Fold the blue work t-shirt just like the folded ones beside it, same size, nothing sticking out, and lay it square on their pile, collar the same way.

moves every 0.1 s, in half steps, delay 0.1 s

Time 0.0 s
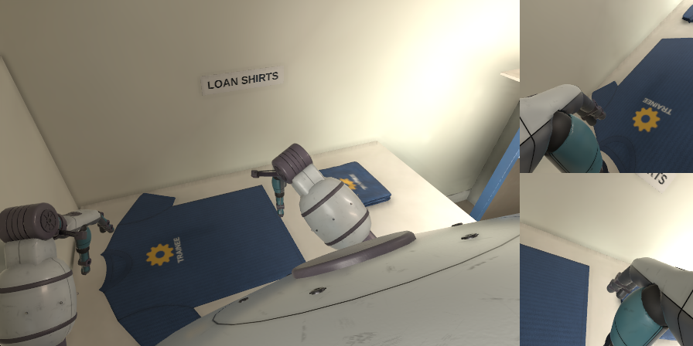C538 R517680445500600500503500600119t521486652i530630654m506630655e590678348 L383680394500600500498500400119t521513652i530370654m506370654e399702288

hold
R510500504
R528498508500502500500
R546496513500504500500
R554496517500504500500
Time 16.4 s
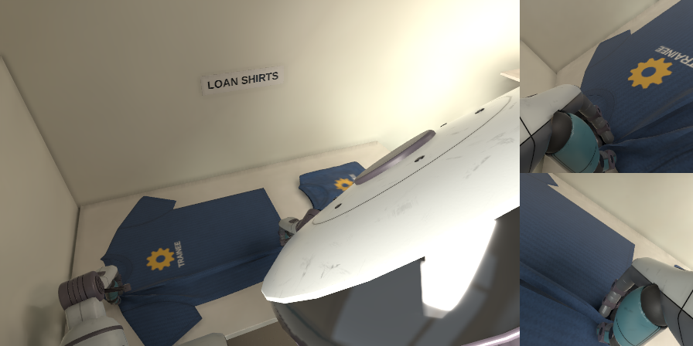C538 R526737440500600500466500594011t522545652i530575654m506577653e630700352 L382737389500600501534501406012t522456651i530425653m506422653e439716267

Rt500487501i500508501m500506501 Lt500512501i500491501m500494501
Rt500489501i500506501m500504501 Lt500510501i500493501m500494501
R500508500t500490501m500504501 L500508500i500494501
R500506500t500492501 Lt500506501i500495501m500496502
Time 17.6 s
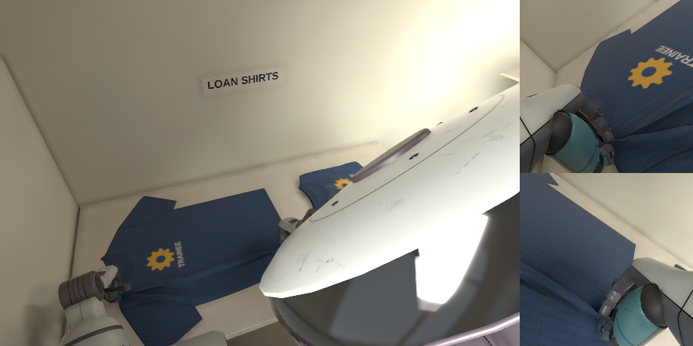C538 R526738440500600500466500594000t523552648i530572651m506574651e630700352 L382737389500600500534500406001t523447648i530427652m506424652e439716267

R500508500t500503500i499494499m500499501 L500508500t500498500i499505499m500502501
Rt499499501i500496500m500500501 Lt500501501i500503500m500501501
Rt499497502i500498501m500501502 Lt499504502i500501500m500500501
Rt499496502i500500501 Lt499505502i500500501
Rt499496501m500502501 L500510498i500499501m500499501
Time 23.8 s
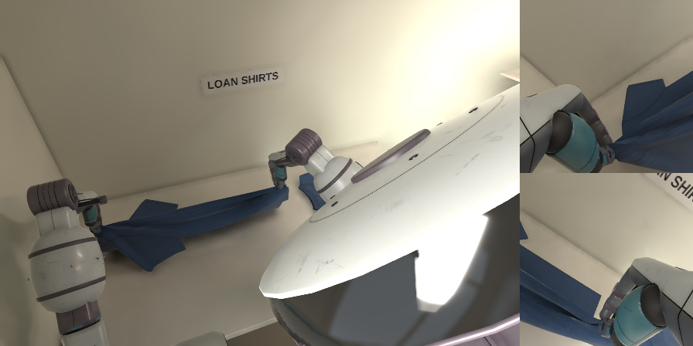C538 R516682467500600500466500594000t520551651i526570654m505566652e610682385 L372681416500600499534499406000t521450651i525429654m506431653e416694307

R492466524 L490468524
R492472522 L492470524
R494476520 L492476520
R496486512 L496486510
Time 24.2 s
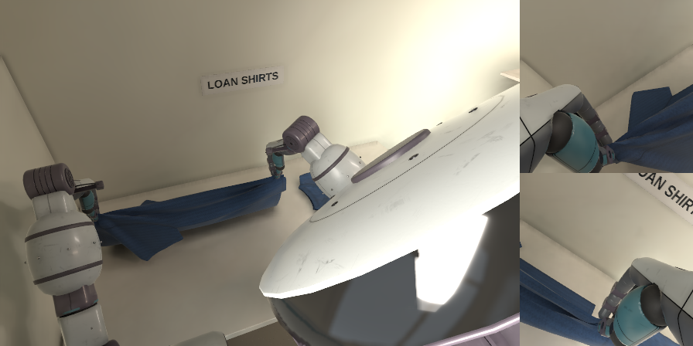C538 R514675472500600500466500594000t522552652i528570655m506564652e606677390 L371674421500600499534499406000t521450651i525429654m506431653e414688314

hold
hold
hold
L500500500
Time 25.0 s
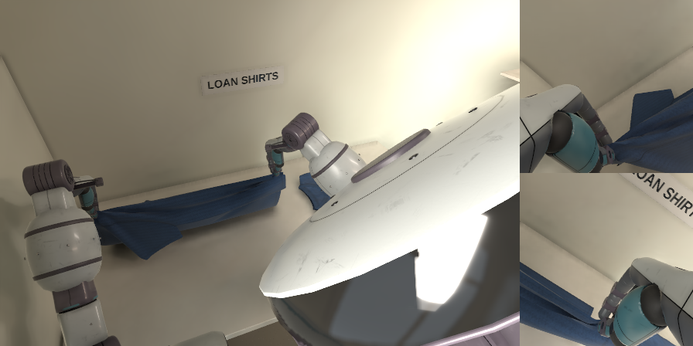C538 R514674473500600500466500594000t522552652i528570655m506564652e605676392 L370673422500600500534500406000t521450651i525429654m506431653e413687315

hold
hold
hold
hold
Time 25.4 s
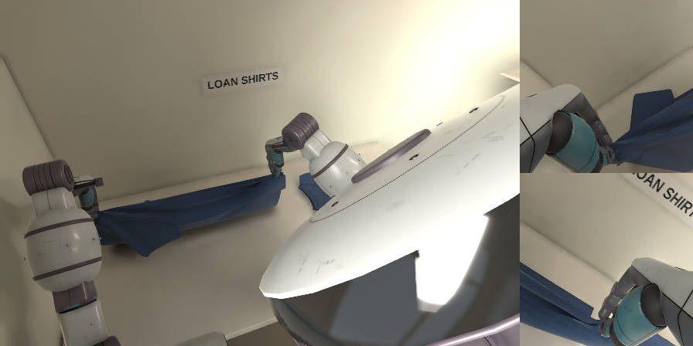C538 R514674473500600500466500594000t522552652i528570655m506564652e605676392 L370673422500600500534500406000t521450651i525429654m506431653e413687315

hold
Ri501474489
hold
hold
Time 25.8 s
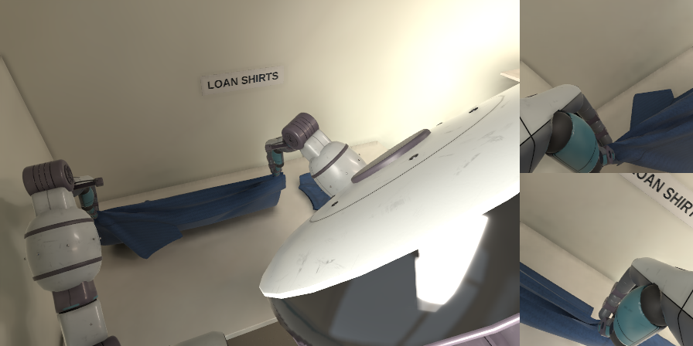C538 R514674473500600500466500594000t521551652i527570655m506564652e605676392 L370673422500600500534500406000t521450651i525429654m506431653e413687315

Rt505534484m501493497
hold
Ri503474488
Rm500493496
Rt505535483i502473488
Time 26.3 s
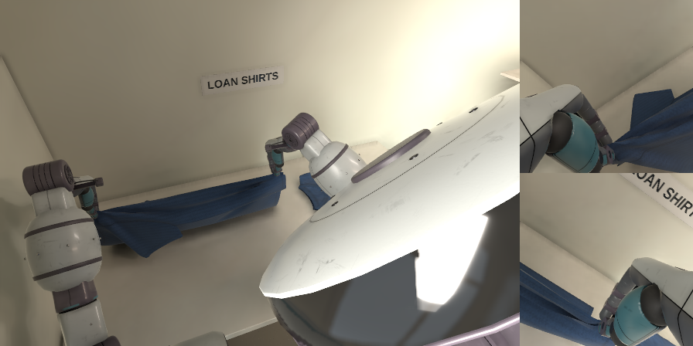C538 R514674473500600500466500594000t521551652i527570655m506564652e605676392 L370673422500600500534500406000t521450651i525429654m506431653e413687315

Rm500493496
hold
hold
hold
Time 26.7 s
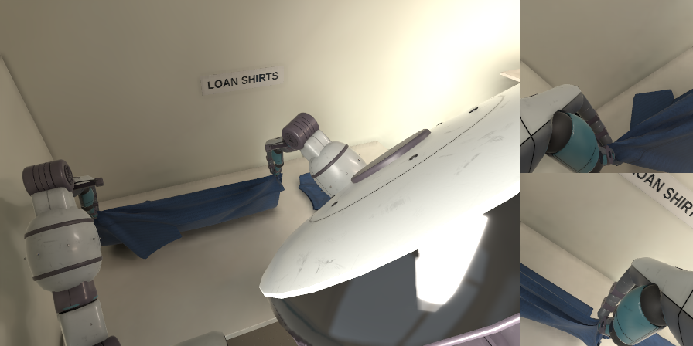C538 R514674473500600500466500594000t522552652i529570655m506562651e605676392 L370673422500600500534500406000t521450651i525429654m506431653e413687315

hold
hold
hold
hold
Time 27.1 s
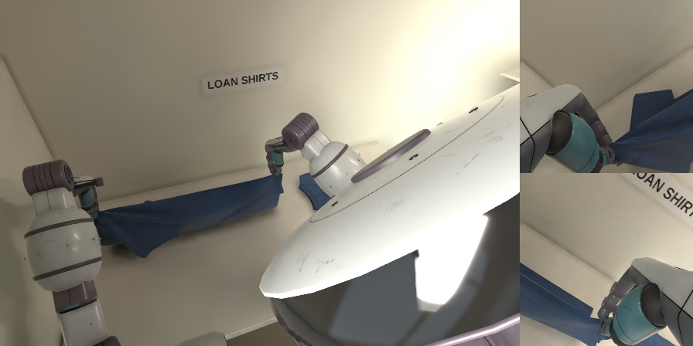C538 R514674473500600500466500594000t522552652i529570655m506562651e605676392 L370673422500600500534500406000t521450651i525429654m506431653e413687315

hold
hold
hold
hold
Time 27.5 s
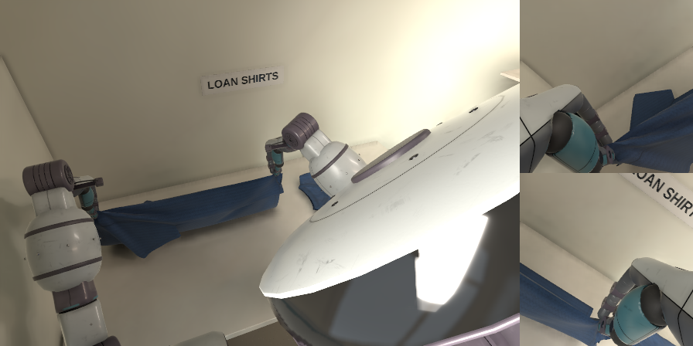C538 R514674473500600500466500594000t522552652i529570655m506562651e605676392 L370673422500600500534500406000t521450651i525429654m506431653e413687315

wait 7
R502508494502500500500 L502508494
R504518486 L506516488502500502500
R506524480504502500500 L508524482504500502500
R508524480506502502500 L508524480506500502500
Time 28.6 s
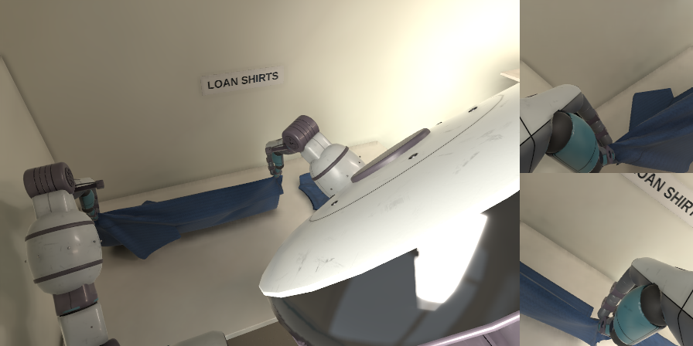C538 R514676472500600501466499594000t522552652i529570655m506562651e606678390 L371675421500600500534500406000t521450651i525429654m506431653e414689313

R508526478506500502500 L508526480506500502500
R508528476504500502500 L510528478506500502500
R510530474504500502500 L510530476506500502500
R510532472506500502500 L512532472506500502500e525532462
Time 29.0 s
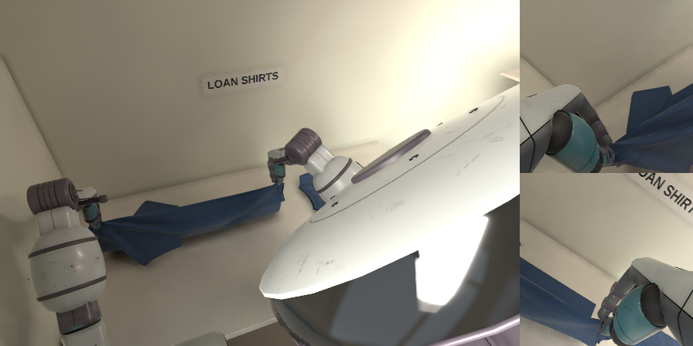C538 R516681467499600505466495594000t522552652i529570655m506562651e610682385 L372680417498600505534505406000t521450651i525429654m506431653e417695306

R510534470508500502500 L512532470506500502500
R512534468508500502500 L512532468506500502500
R513538466506500502500 L513538466506500504500
R511536466506500504500 L513538464508500504500
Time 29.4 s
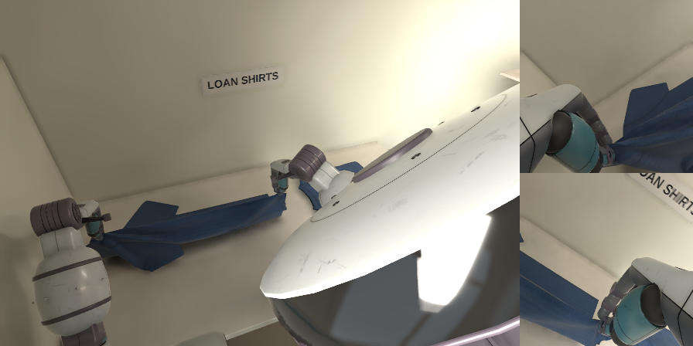C538 R518688461497599510467490594000t522552652i529570655m506562651e617687377 L375687411497599509534510406000t521450651i525429654m506431653e422702297

R513538464508500504500 L511538462508500502500
R515538462508500502500 L513538462508500502500
R515540460508500502500e541516453 L515538460508500502500
R513540460508500504500e541516451 L515538458508500502500
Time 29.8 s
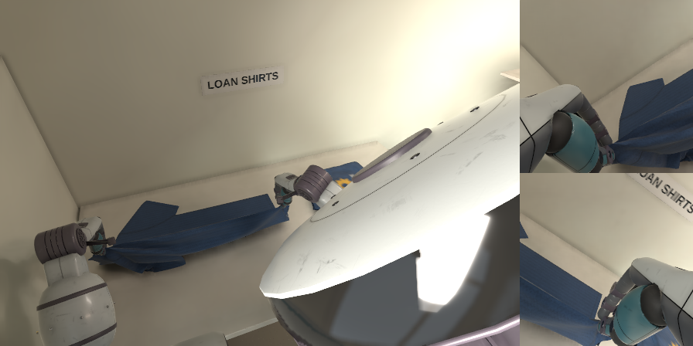C538 R521696453495599516467484593000t522552652i529570655m506562651e624692367 L377696403494599515533517407000t521450651i525429654m506431653e428709284

R515542458508500504500 L513540458508500504500
R515540458508500504500 L513540458508500504500
R515540458510500502500 L515540458510500502500
R515540458510500502500 L515540458510500502500
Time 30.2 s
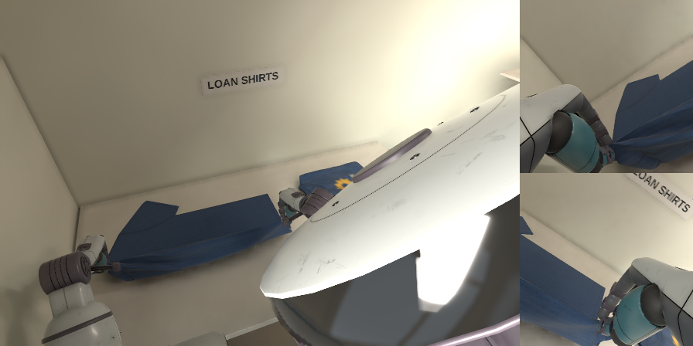C538 R524705444492597522467477592000t522553652i529570655m506562651e632696356 L380704394492597522533523408000t521450651i525429654m506431653e436715271

R515540458510500504500 L515542458508500504500e551520441
R515540460510500504500 L513538460510498504500e551516441
R515540460508500504500 L515538460510498504500e549512439
R513538460508500504500 L513536460510500504500e545508439
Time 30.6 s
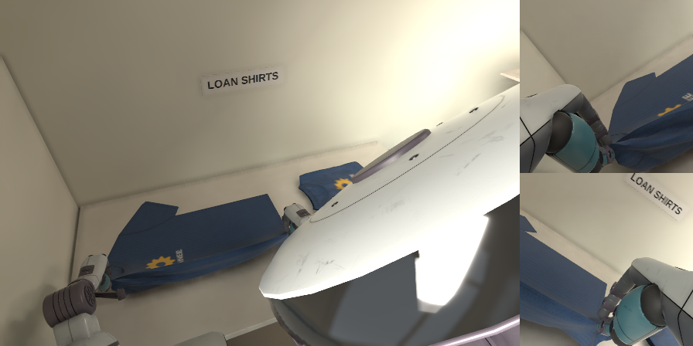C538 R527713436490595529468469590000t522553652i529570655m506562651e640699343 L383713386490595529533531411000t521450651i525429654m506431653e446719257

R513538460510500502500 L513536460508500504500
R513536460510500502500 L513536462508500502500
R513534462510500504500e523502444 L513534462508500502500
R511534464508500504500 L513532464508500504500
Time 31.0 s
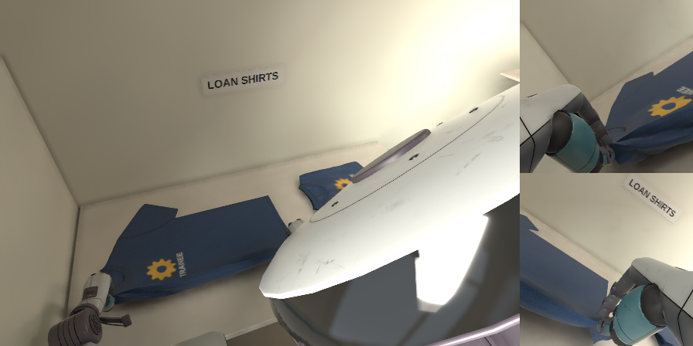C538 R530721427488593536469462587000t522553652i529570655m506562651e645701330 L386720377487593535532537413000t521450651i525429654m506431653e456720244

R511532466508500502500 L513530466508500504500
R512530468508500502500 L512530468508500502500e515486438
R512528470508500502500 L510528470508500502500e497480428
R510524472506500502500 L510526470508500502500e499480438
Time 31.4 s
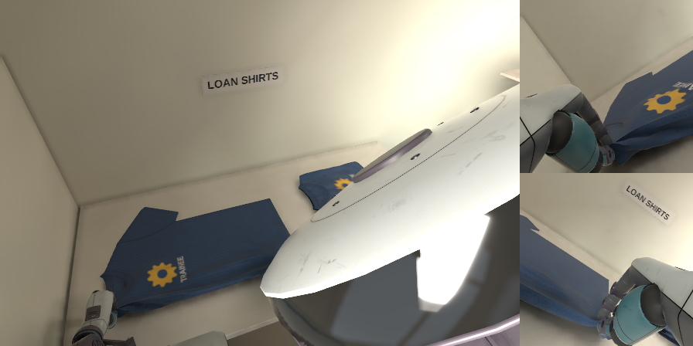C538 R532728420486590541469456585000t522553652i529570655m506562651e649701318 L389727370485590541531543415000t521450651i525429654m506431653e461718232

R510524472506500502500 L510526472506500502500
R510520476506500502500 L510520478506500502500
R510522478504500502500 L508520478506500502500
R508518482504500502500 L506516480
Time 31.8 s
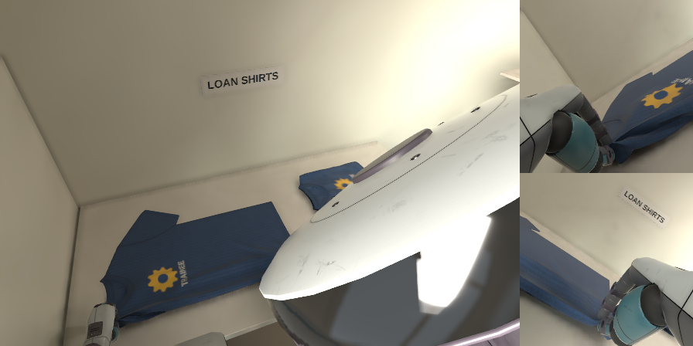C538 R534733414484588545470452582000t522553652i529570655m506562651e650702308 L391732364484588545530548418000t521450651i525429654m506431653e463715221

R504510488 L504510488
L502504496
hold
hold
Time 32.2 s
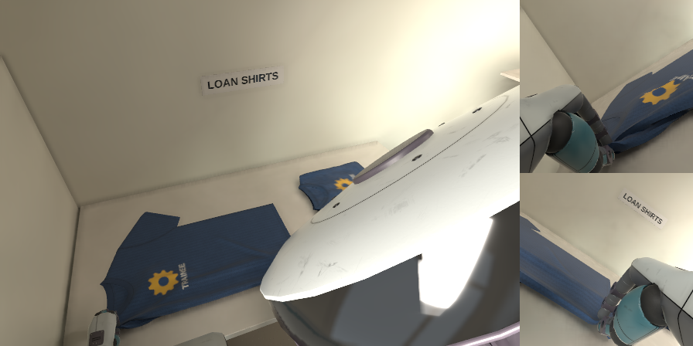C538 R535735412484587547470450581000t522553652i529570655m506562651e650702303 L392734361483587547530549418000t521450651i525429654m506431653e464713217

hold
L500500500502500500500
hold
L500500500
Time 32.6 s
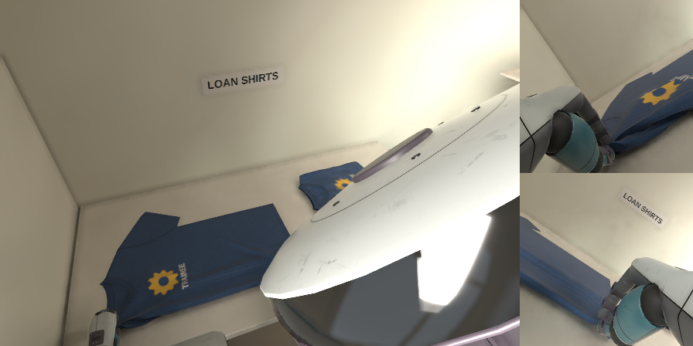C538 R535735412484587547470450582000t522553652i529570655m506562651e650702303 L392734362483587547530550419000t521450651i525429654m506431653e464713217

hold
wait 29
R498502500t504533484m501494497 Lm500509496
R498502502502502502500t503523490i500479492m501497499 L500500500500502502500t504479491i504518493m500506498
R500500500t500504498i500493497m500505502 L500500498t502496499i504507498m500499500
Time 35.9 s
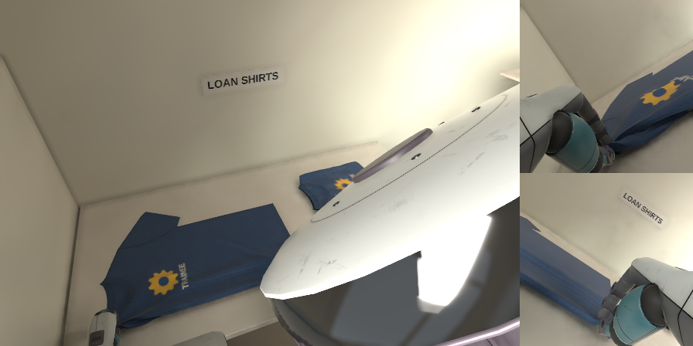C538 R535735412484587547471450581000t522553652i529570655m506563651e650702303 L392734362483587547530550419000t521450651i525429654m506431653e464713217

R502498496500500500500t499496501i500498499m500506503 L500498496t501506502i504499501m500497502
R502496494t498491501i498503499m500510503 L502496496t500511502i503494501m500493501
R502496494t499493501i499500499m500506502 L504496494t499508502i502497501m500497501
R504496494t500492501i499504500m500506501 L504496492t499508500i501495500m500496500
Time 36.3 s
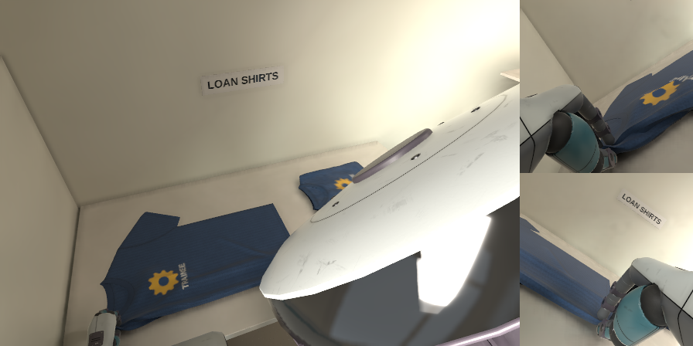C538 R535735411483586547471450581003t521547653i530570654m506570654e650702302 L392734361483586547529550419011t522457653i530426655m506426655e463713215

R504494494t500498500i500501500m500501500 L502496492t500501500i500499500m501500500
R502496494t500496500i500505501m500504500 L502496494t500503500i500497500m500497500
R502496494t500499500i501501501m500500499 L502496494t501500500i500499500m500499500
R502494492t500496500i500504500m500504500 L502494492t500504500i500496500m500495500
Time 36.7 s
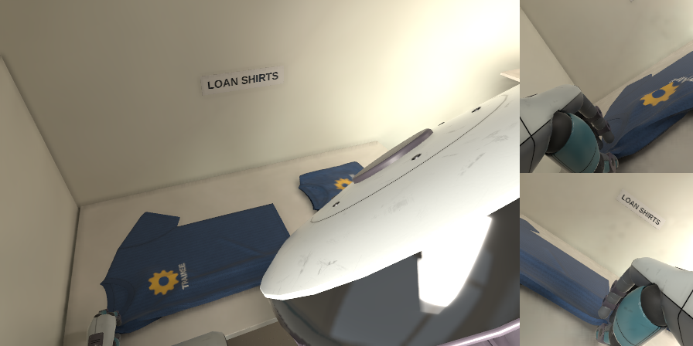C538 R536734410483586547471450581012t521542653i529574655m506574655e651702301 L393733360483586547529550419018t521461654i530423655m506423655e464712214

R502492490t500499500i500501500m500501500 L502494492t500500499i500499500m500499500
R504492490t500496500i500504500m500504500e510494504 L504492492t500503500i500496500m500496500
R504492490496500498500t500499500i500501500m500501500e512492512 L504490490498500498500t500501500i500499500m500499500
R504488490494500496500t500496500i500504500m500504500 L504486488494500496500t500505500i500496500m500496500
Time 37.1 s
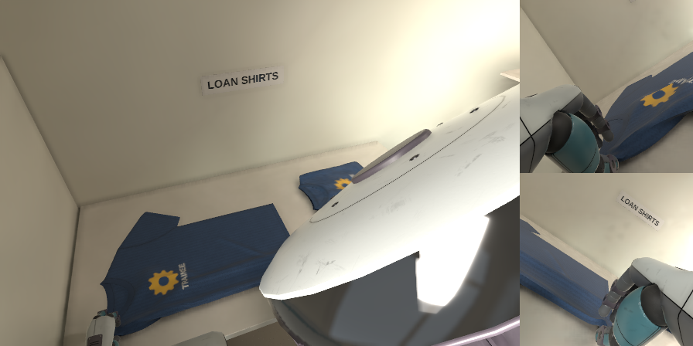C538 R537732408484587547471450582018t521539653i530577655m506577655e652701301 L393731357483587547529550418023t521463653i530420655m506420655e464712212

R504478490492500496500t500494500i500507500m500506500 L504480490492500496500t500507500i500494500m500494500
R504476488488500496500t500491500i500510500m500509500 L504476488488500496500t500508500i500492500m500492500
R504468490486500496500t500492500i500508500m500508500 L502468490486500496500
R502462496486500494500i500505500 L502460498484500496500m500497500e478506524
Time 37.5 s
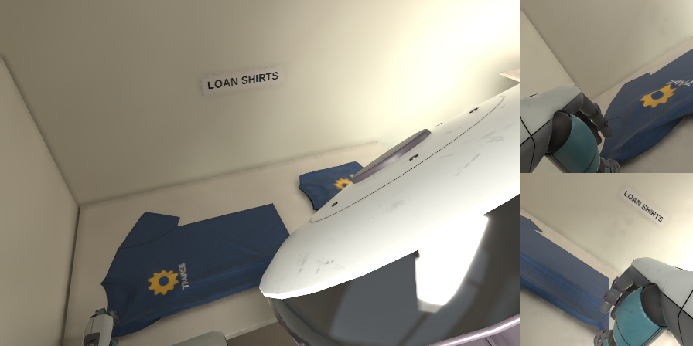C538 R537728405486590541470457585033t521532653i530585655m506585655e655699305 L394727355486590541530543415037t521471653i530413655m506413655e464712212

R500458502484500494500 L500460502484500494500e470508530
R498474502m500501500 L498474502
L498492502496500498500
hold
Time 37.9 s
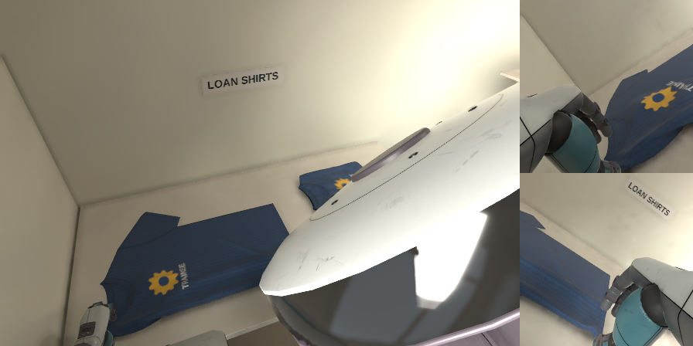C538 R538722405489594533469465588039t521528653i530588655m506588655e656697313 L394721355488594533532535412040t521472653i530411655m506411655e459713217

R500496500500500500500 L502498498
hold
R500498504t501499500i500501500m500501500 L498498504t500501500i499499500m500499500
R496484512496500498500t501498500i500502500m500502500 L494484514496500498500t500502500m500498500
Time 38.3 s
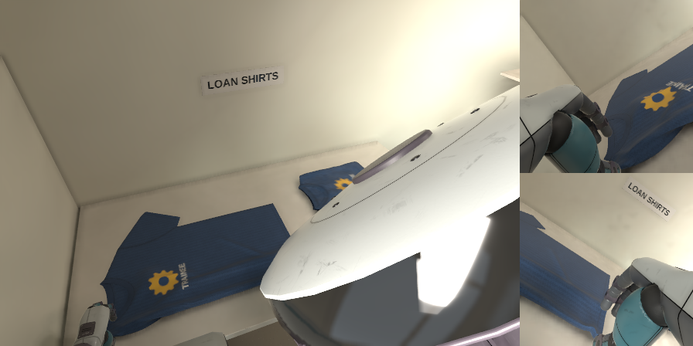C538 R538721405489594533469465588040t521528653i530588655m506588655e655697314 L394720354488594533532535412040t521472653i530411655m506411655e458713217

R490468524492500496500t500499500i500501500m500501500 L492470524492500498500t500501500m500499500
R487456536490500496500t500496500i500503500m500503500e481498570 L489458536490500498500t500503500i500497500m500497500
R485452542490498496500t500499500i500501500m500501500 L487456546490500496500t500501500i500499500m500499500
R483450550488498496500t500496500i500504500m500504500 L483454552488500494500t500505500i500496500m500496500
